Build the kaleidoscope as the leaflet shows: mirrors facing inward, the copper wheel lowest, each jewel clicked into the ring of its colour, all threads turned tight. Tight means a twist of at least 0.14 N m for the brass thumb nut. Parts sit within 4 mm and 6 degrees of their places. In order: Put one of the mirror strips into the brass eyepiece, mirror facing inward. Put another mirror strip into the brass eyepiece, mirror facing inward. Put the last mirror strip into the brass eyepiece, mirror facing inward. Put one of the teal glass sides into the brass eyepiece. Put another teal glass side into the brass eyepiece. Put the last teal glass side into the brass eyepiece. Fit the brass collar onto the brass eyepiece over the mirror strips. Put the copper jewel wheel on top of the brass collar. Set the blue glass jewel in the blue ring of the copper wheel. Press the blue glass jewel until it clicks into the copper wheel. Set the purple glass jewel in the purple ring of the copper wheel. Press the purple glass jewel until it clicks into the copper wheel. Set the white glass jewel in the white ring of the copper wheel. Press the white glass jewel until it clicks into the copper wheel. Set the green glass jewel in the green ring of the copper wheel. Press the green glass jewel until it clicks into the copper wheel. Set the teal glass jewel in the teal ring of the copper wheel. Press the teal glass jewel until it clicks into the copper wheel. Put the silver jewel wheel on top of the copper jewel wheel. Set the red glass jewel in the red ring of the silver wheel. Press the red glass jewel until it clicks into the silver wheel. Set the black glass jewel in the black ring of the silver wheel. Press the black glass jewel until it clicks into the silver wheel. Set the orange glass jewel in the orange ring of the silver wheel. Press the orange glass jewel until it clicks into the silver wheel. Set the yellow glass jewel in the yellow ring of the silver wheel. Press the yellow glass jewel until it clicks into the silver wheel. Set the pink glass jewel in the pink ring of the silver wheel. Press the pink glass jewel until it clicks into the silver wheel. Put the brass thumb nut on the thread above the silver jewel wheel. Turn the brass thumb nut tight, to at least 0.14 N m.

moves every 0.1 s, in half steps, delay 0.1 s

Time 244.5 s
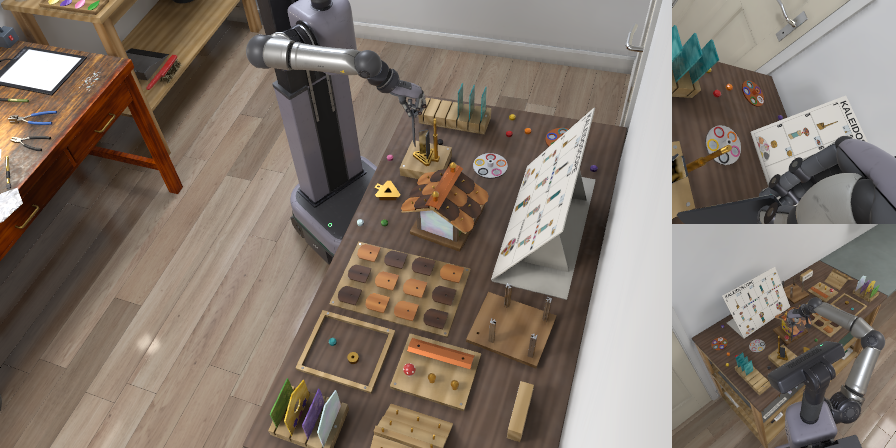C550 R511817605506599489598496518000t512534605i520544605m505546605r491537547e416774627

R519586552494424493500
R518582549494432493500
R516574544495446496500
R513562536497460497500
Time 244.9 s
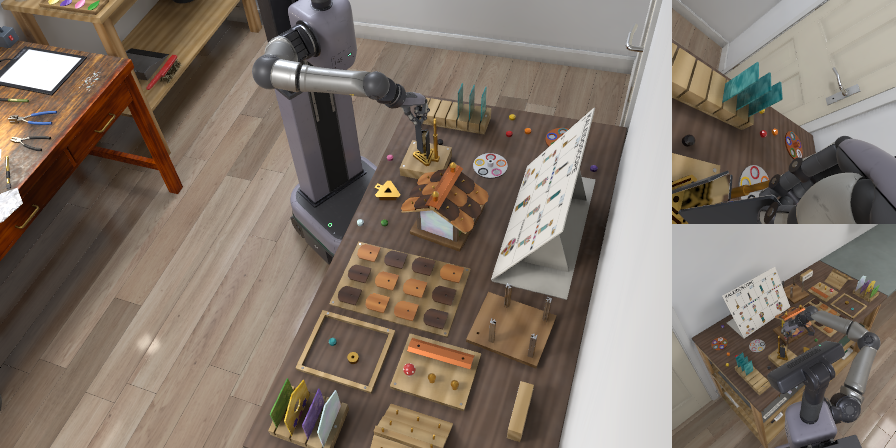C550 R514830612514598489585494553000t512534605i520544605m505546605r491537547e418782622

R509540524499476497500
hold
hold
hold
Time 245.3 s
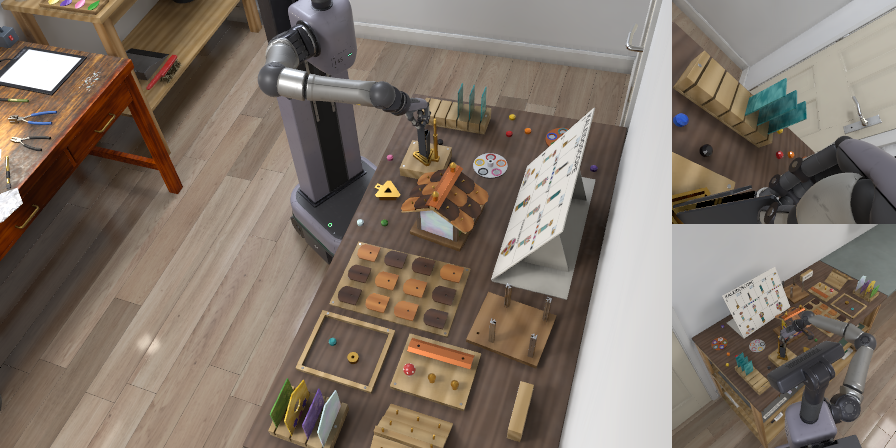C550 R515837615517598491576493564000t512534605i520544605m505546605r491537547e420787620

hold
Rt502512495r500499500
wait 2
Ri499494498r500499501
hold
Rr500499501
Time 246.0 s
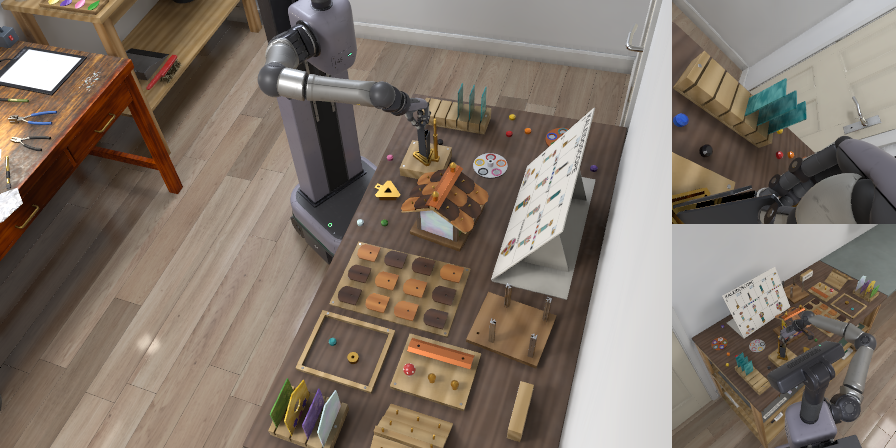C550 R515837615517598491576493564000t512534604i520544606m505546605r491535547e420787620

hold
hold
hold
hold
hold
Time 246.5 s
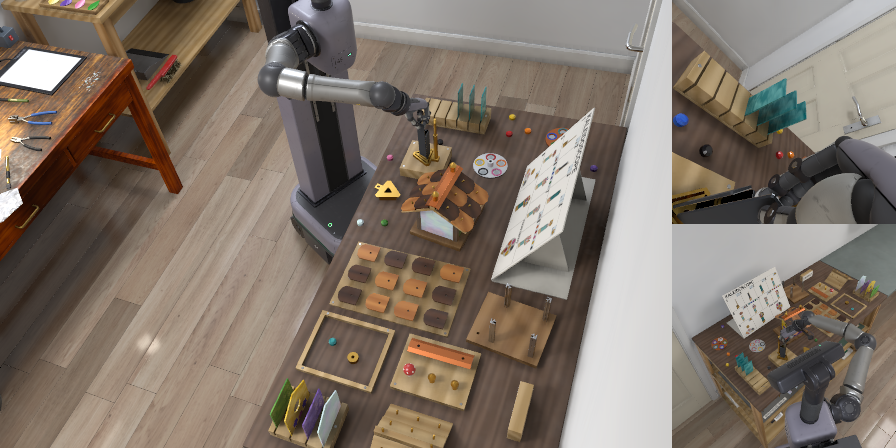C550 R515837615517598491576493564000t512534604i520544606m505546605r491534548e420787620

R500498504499506502500
R502498505500512504500
R502498505499516506500
R504498506502518505500
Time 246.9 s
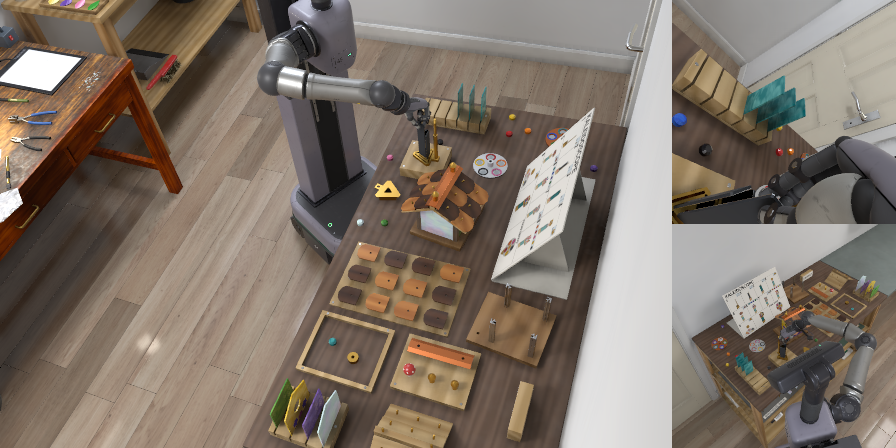C550 R515836615515598490579494561000t512534604i520544606m505546605r491534548e420786620

hold
hold
R501498503499502502500
hold
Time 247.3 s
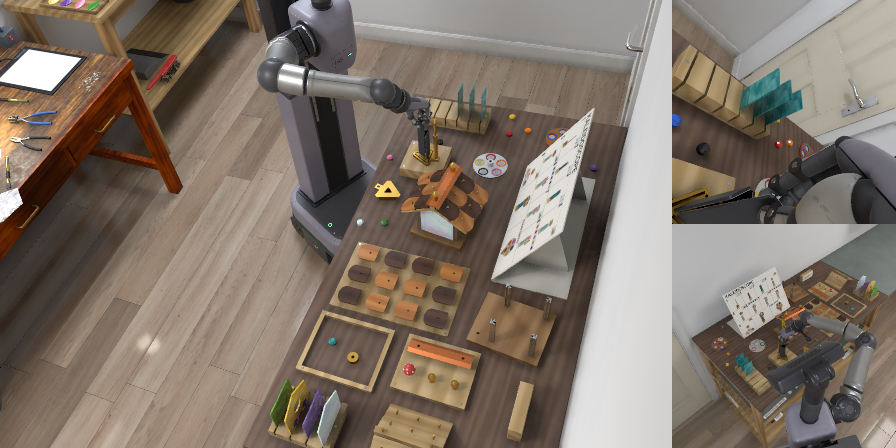C550 R515836616513599490583495555000t512534604i520544606m505546605r491534548e421784621

hold
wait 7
R501502503
R501504503500502500500
R500506504
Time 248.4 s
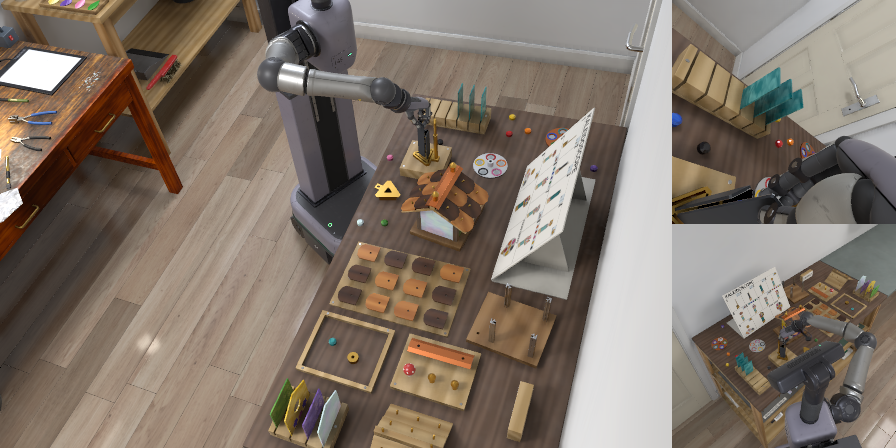C550 R515837616512599490583496555000t512534604i520544606m505546605r491534548e421784621

R500504504
R501504503
R501504503
R501506503
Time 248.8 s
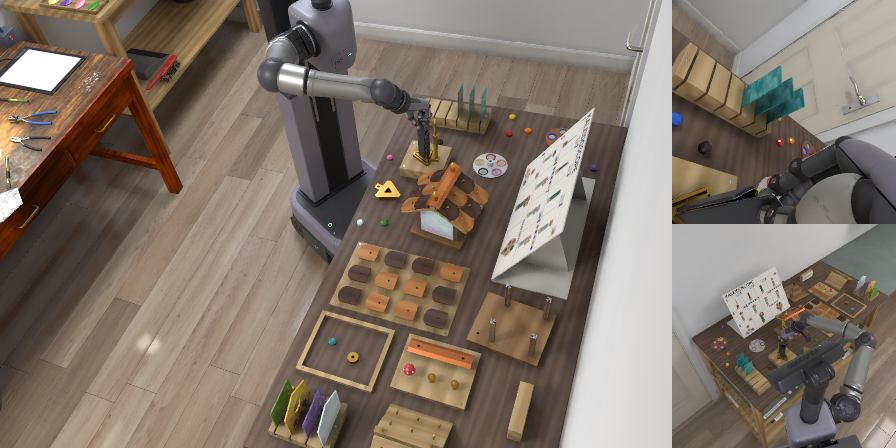C550 R515837616512599490584495555000t512534604i520544606m505546605r491534548e421784621

R501506503
R499506502
R499506502
R501508503
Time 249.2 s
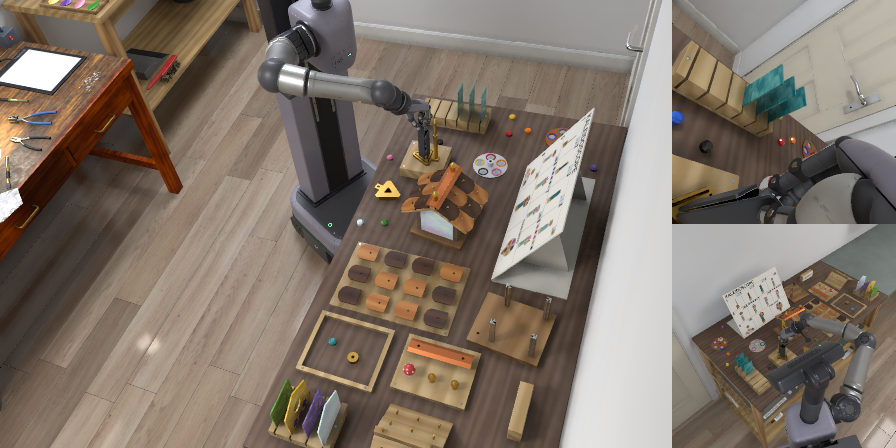C550 R515839616512599490584495555000t512534604i520544606m505546605r491534548e421785621

R501510503
R501512503
R501514503
R501514503
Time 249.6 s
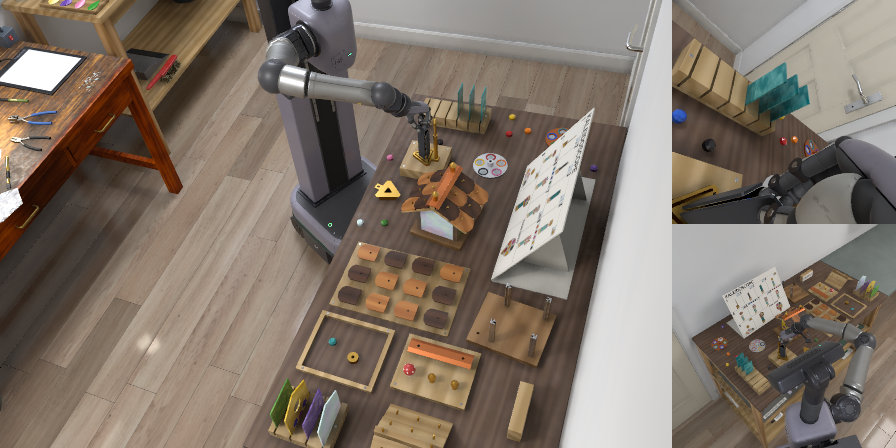C550 R515841616512599490584496555000t512534604i520544606m505546605r491534548e421786621

R501512503
hold
hold
hold
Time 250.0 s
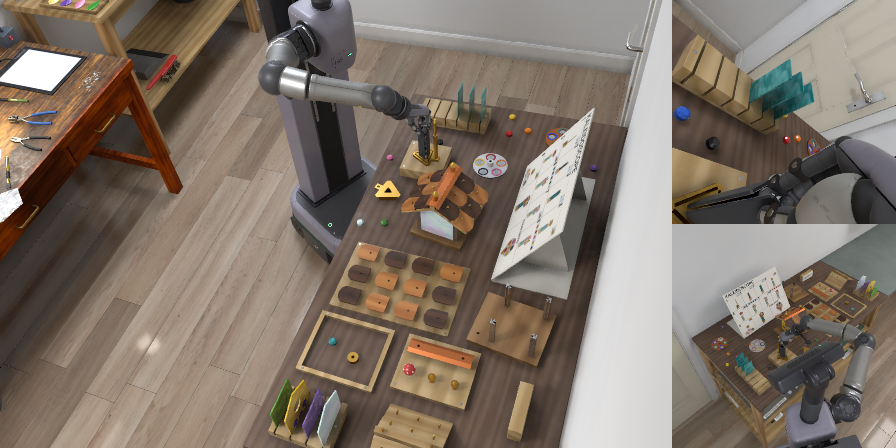C550 R515843616512599490584496555000t512534604i520544606m505546605r491534548e421786620

Rt501510496i499495498m500496498r500499500
Rt500504499i500498499m500498499
Rt500499500i500501500m500501500r500501500
Rt500498500i500502500m500502500r500501500
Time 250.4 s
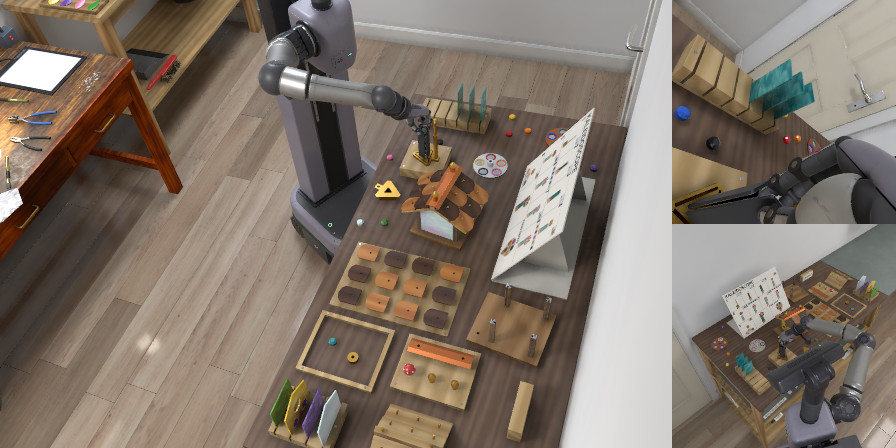C550 R515843616512599490584496555001t512532605i521545606m505547605r491534548e421786620

Rt500497500i500503500m500503500
Rt500496500i500504500m500504500
Rt500494500i500507500m500505500r500499503
Rt501496500m500503500r500499505
hold
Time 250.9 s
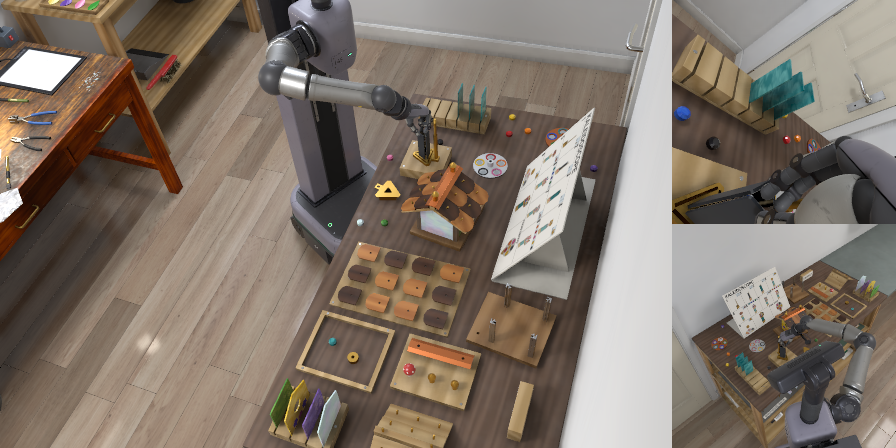C550 R515843616512599490584495555011t512528605i520551605m505552605r491534549e421786620

Rr500500504
Ri499500500r500500503
hold
R501494503
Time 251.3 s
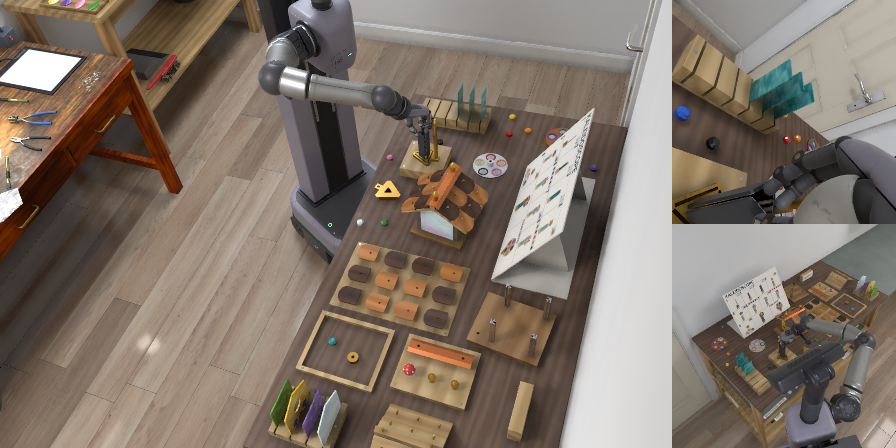C550 R515843616512599490584495555014t513527605i520553606m505552605r491534554e421786620

R497470503500496500500r500500501
R490444502501490503500
R462438501506468507500
R433454499510444513500
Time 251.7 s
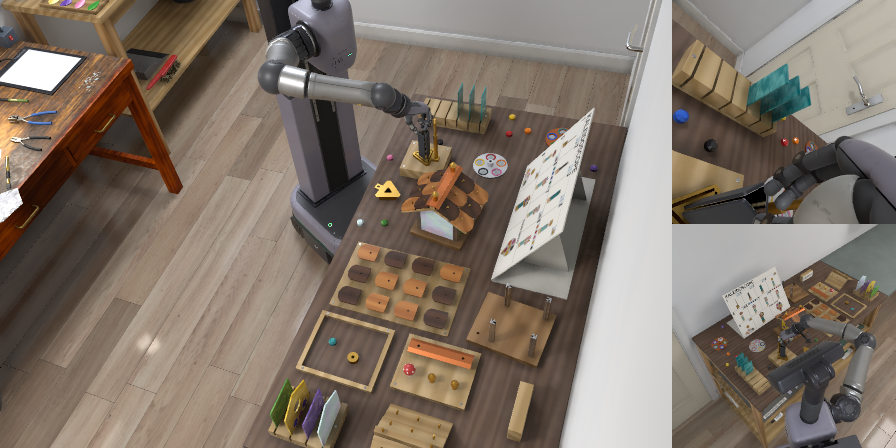C550 R514837616512599491582496558014t513526605i520553605m505552605r491534555e420785621

R411476498512424516500e497530488
R408490497511414520500e511526490
R410498500510410522500e523520493
R414502502507410523500e530512496
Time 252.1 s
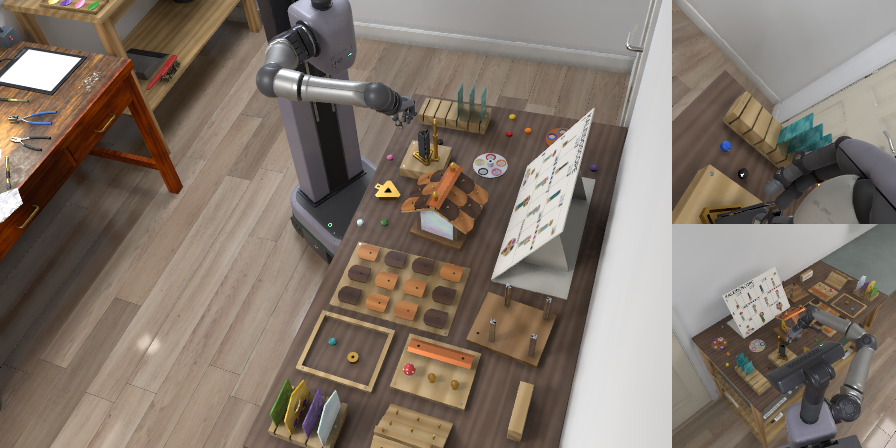C550 R500833615504600500551498586014t513526605i520553605m505552605r491534556e420789619

R416502502503416523500e525506498
R419504501499424522500
R423502501498436519500
R432502501498450514500
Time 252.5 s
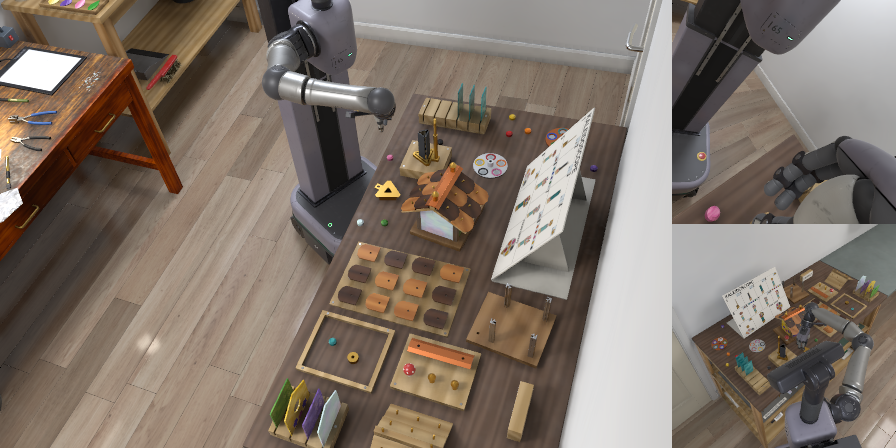C550 R485834615492600501505500600014t513526605i520553605m505552605r491534556e423789619

R454500501498468510500
hold
hold
hold
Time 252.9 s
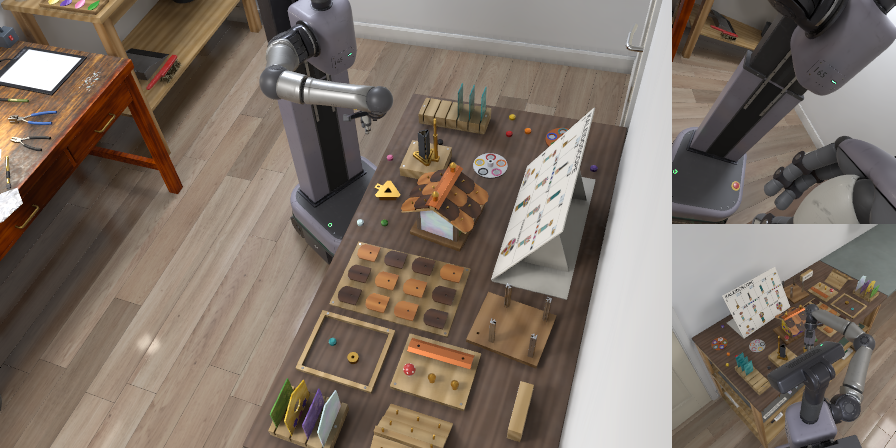C550 R477834615487599498487500599014t513526605i520553605m505552605r491534556e421789619

R501500503
R501500503500500500500
B500500502
B500498508
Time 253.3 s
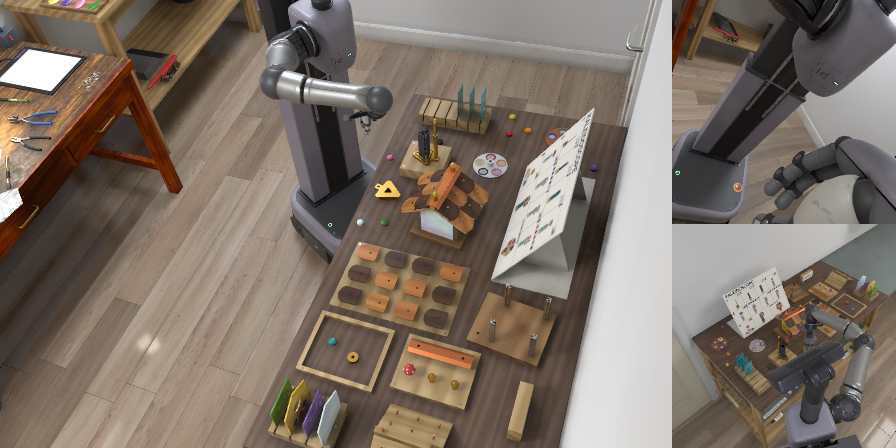C550 R477834615486599498486501599014t513526605i520553605m505552605r491534556e421789619

R501498503 B500495517
B500492527
B500490536
B500488545
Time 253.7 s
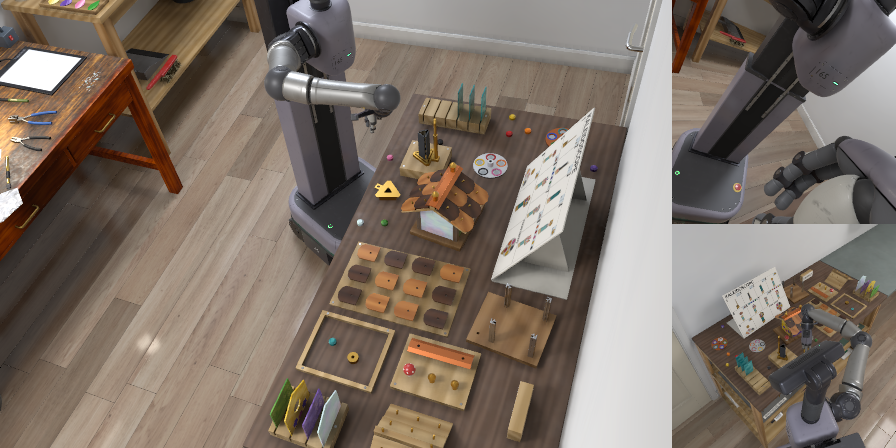C550 R482834616486599497481500598014t513526605i520553605m505552605r491534556e425789617

B501485553
B501483560
B501481567
B501480572
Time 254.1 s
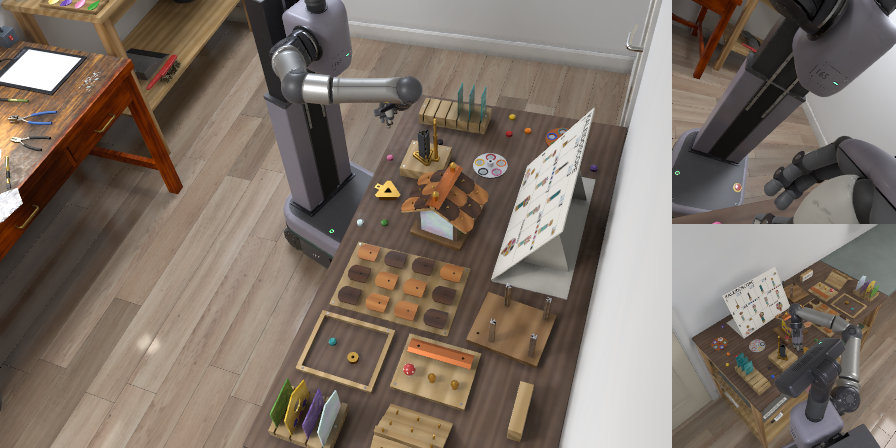C550 R496834620487599494463500593014t513526605i520553605m505552605r491534556e440789611

B501479577
B502478580
B502477582
B502477583
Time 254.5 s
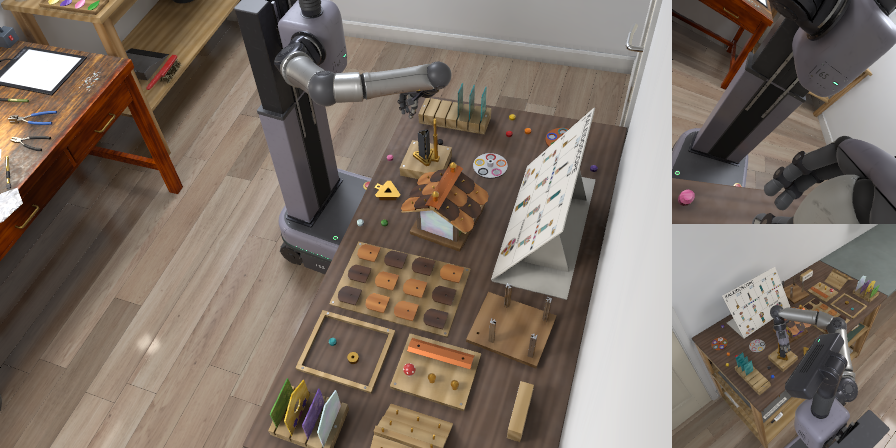C550 R512834629489599492442500582014t513526605i520553605m505552605r491534556e460789607

B501477583
B501477582
B501478579
B502479575
